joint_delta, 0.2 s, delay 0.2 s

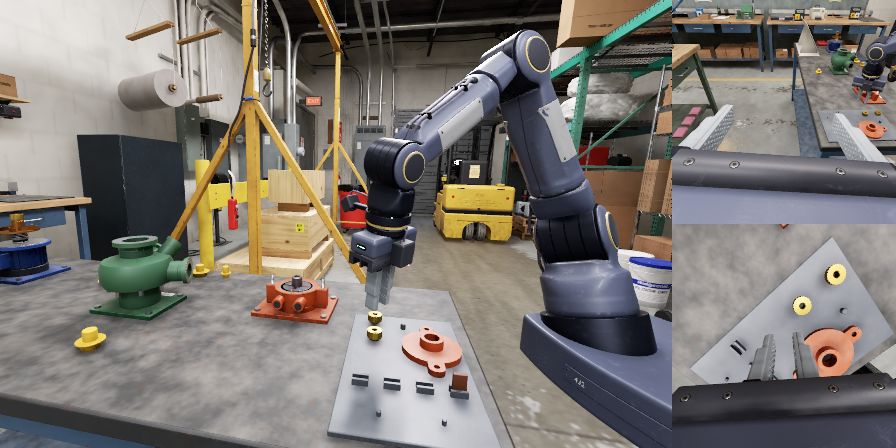R joints -23 29 -20 99 -23 59 81, 465 -218 935, 0 -15 -99, -89 -46 7, 19. L joints 40 -38 -16 124 56 79 75, 274 299 1201, 84 -48 -24, -51 -86 -7, 110. Torso joints 478. Base. Camera 682 234 1145, -30 -94 -17, -95 30 2

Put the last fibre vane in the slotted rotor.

R458476601596519455366500
